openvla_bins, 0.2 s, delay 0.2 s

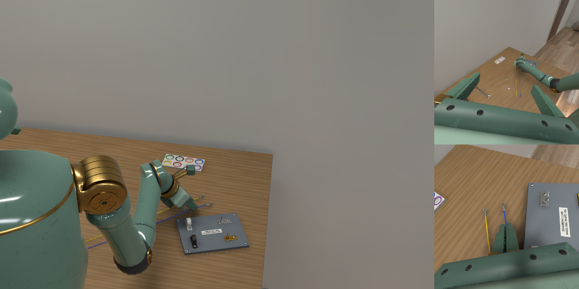R -75 187 2019, 50 48 72, 53 48 -70, 2. L -504 -77 1588, 64 13 75, 47 71 -52, 110. Base. Camera 1306, 5 -83 -56

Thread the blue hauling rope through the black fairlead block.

120 108 102 127 139 136 10 128 128 128 128 128 128 255 128 128 128
